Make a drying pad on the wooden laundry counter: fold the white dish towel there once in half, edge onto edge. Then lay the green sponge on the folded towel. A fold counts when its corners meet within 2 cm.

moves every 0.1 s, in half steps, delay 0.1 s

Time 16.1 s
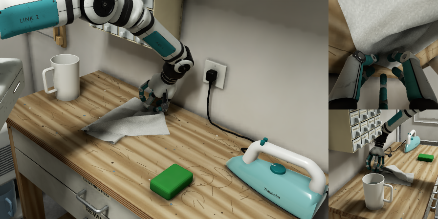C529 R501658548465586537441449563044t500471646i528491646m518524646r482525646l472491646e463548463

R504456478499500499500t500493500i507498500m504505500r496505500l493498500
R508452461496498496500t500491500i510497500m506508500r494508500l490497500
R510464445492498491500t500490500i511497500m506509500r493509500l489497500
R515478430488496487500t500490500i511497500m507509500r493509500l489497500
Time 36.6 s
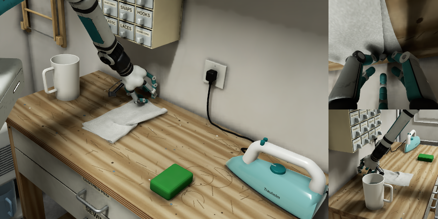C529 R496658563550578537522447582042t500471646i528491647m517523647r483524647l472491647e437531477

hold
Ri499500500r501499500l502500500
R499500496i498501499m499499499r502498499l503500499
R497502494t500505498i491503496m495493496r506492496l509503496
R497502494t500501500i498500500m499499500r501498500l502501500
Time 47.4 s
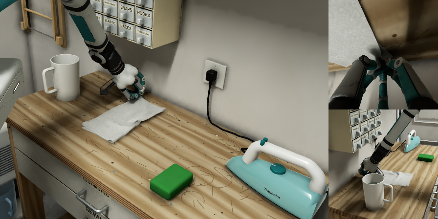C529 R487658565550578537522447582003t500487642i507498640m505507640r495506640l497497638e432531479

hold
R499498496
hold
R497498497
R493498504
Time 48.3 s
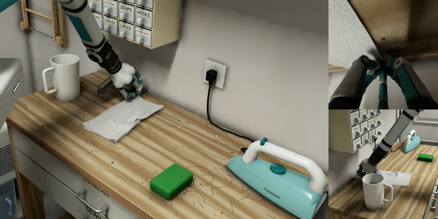C529 R484658568550578537522447582003t500487642i507498640m505507640r495506640l497497638e431533480

hold
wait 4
R500496497
hold
hold
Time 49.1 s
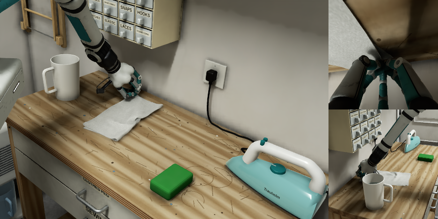C529 R484658569550578537522447582003t500487642i507498640m505507640r495506640l497497638e430534481

hold
R499494501t500521485i475508478m484478478r516478478l521510481
R498492504t500510494i488504492m492489491r508490492l508505494
R498494504t500494502i509497504m505507503r495507504l487498506
R497496503t500488503i516495506m509513505r490514506l480496508
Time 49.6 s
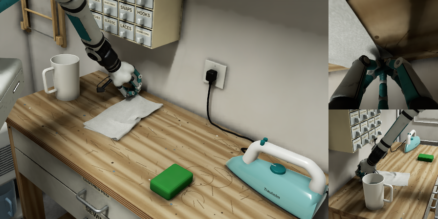C529 R484658570550578537522447582005t500487643i508497640m506508641r495507641l497496638e430534481

R497496503t500487504i519494507m509511505l477495509
R499496501t500492502i513496504l487497505
R500496500t500498501i504499502
hold
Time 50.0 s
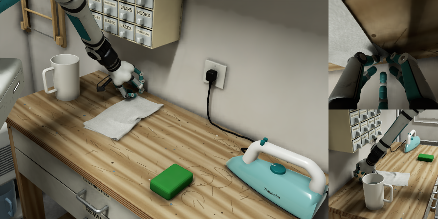C529 R484657571550578537522447582034t500474647i525492647m514519646r486519646l476492647e430534481

Ri499500500m500501500
hold
Rt500499499i501500499m501502500r499501500l499500499
R504498499t500498500r499502500l498499500
R511498501
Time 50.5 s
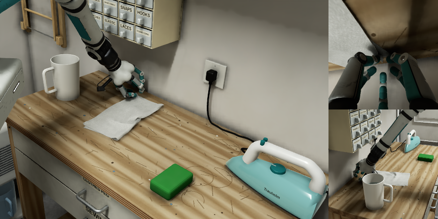C529 R484657572550578537522447582035t500474646i524492646m515521646r485520646l476492646e430534481

R513500502t500499500
R510502499t500502500i499500500m499499500r501499500l502501500
R504502496t500503499i497501499m498497499r502497499l504501499
R500500494t500509496i489503495m493490495r507491495l512504494
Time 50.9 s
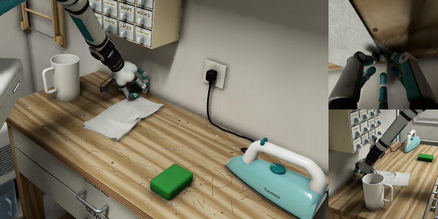C529 R487658572550578537522447582036t500474647i525492646m515521647r485521646l475492647e431536481

R497500494t500502500i499500500m499498500r501499500l502501500
R497500494t500505498i494502497m496494497r504494497l507502497
R497500494t500515492i480506488m487483487r512483487l520507487
R496500493t500527482i466511473m479471472r521470473l535511472
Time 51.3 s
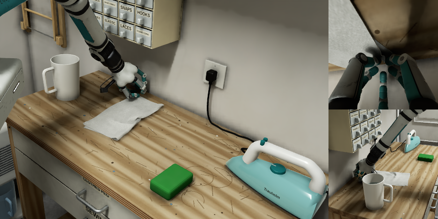C529 R487659571550578537522447582022t500480644i518494643m511515644r489515643l483494644e431536481

Rt500524483i469510474m481474473r519474474l531510473
R497500494t500519487i474509478m484479479r516478479l523509480
R497500494
R498500491i474509478m485479479l522508480
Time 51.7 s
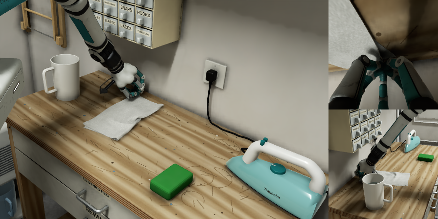C529 R486659571550578537522447582002t500489640i509497639m505506638r495507639l495498637e431536481

R498500491t500520485i473509476m484479477r516478477l523509479
Rr516477477
hold
R497498497r516477476
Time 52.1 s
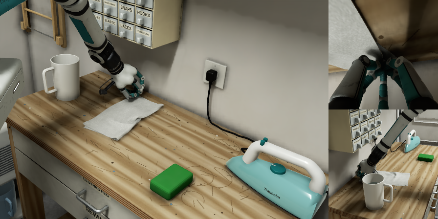C529 R486660570550578537522447582003t500488641i509497640m505506639r495508639l497498637e431536481

Rt500521484m483478476
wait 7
R495490494
R492484491i472510475
R486480491
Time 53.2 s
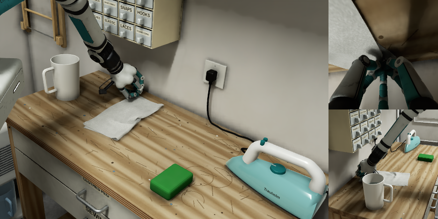C529 R486659570550578537522447582003t500488641i509497640m505506639r495508639l497498637e431535481

R479484489
R474486492
R472494493
R473500497
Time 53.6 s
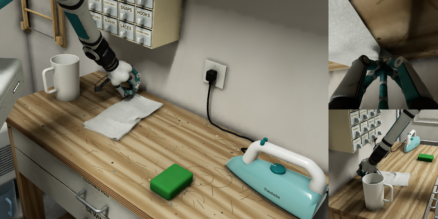C529 R481656568550578537522447582003t500488641i509496640m505506639r495508639l497498637e429531480

R476508500
R484506501
hold
R499498496
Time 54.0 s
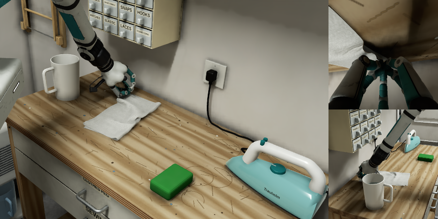C529 R477657569550578537522447582003t500488641i509497640m505506639r495508639l497498637e427531481

hold
hold
R503498503
R508500509
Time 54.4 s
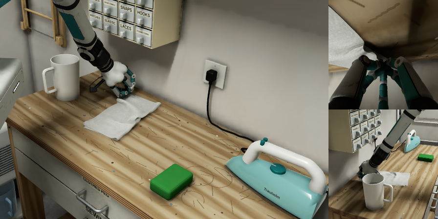C529 R477657569550578537522447582003t500488641i509496640m505506639r495508639l497498637e427531481

R511502509
R508504509m483478477l521508481
R504500507t500515491i480507485m488485486r512483486l513505490
R501494507t500501500i497502499m499500500r501498500l496500503
